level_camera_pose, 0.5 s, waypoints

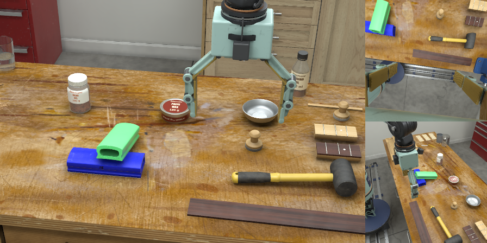R 127 720 1097, 1 100 -1, 99 -1 -12, 176. Camera 1019, 1 56 83, 100 -1 0
R532680524501600499599499488176

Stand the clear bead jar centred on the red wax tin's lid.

R510685549500600500599500488169
